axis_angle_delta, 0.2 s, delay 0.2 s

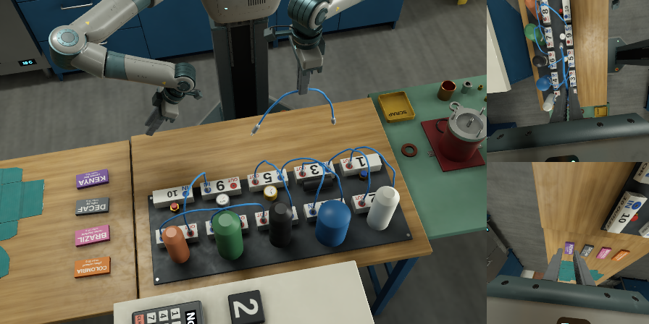R 452 -388 1006, 0 -57 -82, 100 0 0, 28. L 663 68 1336, 0 0 -100, -100 -5 0, 5. Base. Camera 1494 -179 2326, -54 5 -84, 17 98 -5

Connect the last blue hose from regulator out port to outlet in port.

right position: -0.4 0.0 0.2; rotation: -0.07 -0.91 -0.41 0.1
left position: -0.5 0.0 0.3; rotation: -0.41 -0.91 0.09 0.1; gripper: 0.6
base: 0.0 0.0 0.0
